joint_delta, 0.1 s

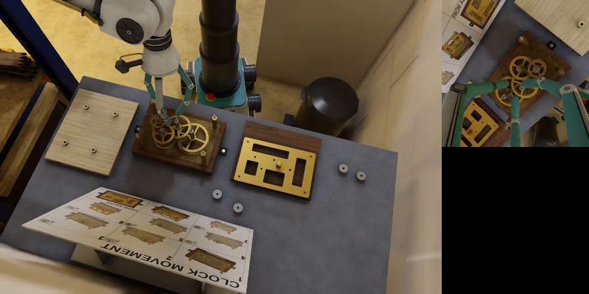R joints 89 50 -107 115 -116 69 84, 485 -168 120, 29 -2 -96, -94 20 -29, 27, tips 0 -20 200, 17 10 200, -17 10 199. Torso joints 527. Base. Camera 893 -77 872, -38 3 -93, 9 100 0

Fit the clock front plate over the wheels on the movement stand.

R461490510586283484645499i500500500m500500500 B500500500
